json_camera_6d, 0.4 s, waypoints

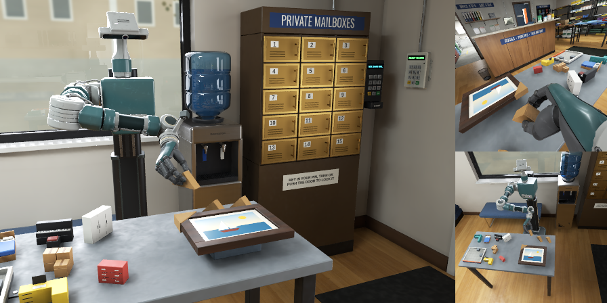R -131 81 1183, 61 77 -21, -53 19 -83, 23, tips 15 27 124, 24 65 125, 6 64 125, -10 42 56, -22 41 51. Base. Camera 479, 0 -97 -23
{"arm": {"position": [-0.131, 0.081, 1.183], "rotation": [0.593, -0.612, -0.523, -0.528, 0.193, -0.827], "gripper": 0.023, "thumb": [0.015, 0.027, 0.124], "index": [0.024, 0.065, 0.125], "middle": [0.006, 0.064, 0.125], "ring": [-0.010, 0.042, 0.056], "little": [-0.022, 0.041, 0.051]}, "base": [0.000, 0.000, 0.000]}

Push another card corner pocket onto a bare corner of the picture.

{"arm": {"position": [-0.130, 0.081, 1.182], "rotation": [0.593, -0.602, -0.534, -0.538, 0.197, -0.820], "gripper": 0.008, "thumb": [0.016, 0.038, 0.122], "index": [0.023, 0.060, 0.124], "middle": [0.006, 0.058, 0.123], "ring": [-0.010, 0.043, 0.056], "little": [-0.021, 0.042, 0.050]}, "base": [0.044, -0.012, 0.101]}
